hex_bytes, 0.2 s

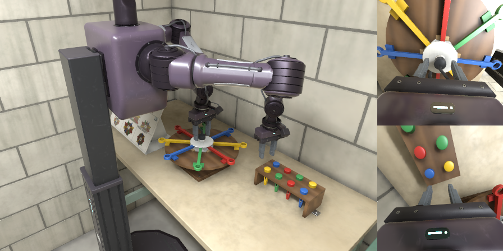R 304 622 915, 0 100 1, -92 0 -38, 40. L 50 590 1013, 0 100 0, -78 0 -63, 56. Base. Camera 743, 0 47 88, 100 1 0

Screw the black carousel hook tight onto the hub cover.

800800800800800800A338088038008007FB33B7C9800800800
